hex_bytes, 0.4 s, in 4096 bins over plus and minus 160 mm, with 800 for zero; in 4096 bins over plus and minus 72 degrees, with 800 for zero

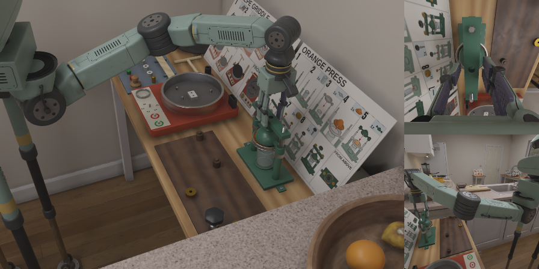R 197 750 951, 0 100 0, -92 0 -39, 42. Base. Camera 947, 1 65 76, 100 -1 0

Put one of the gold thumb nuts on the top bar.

7FA80B797800800800A6A800800800
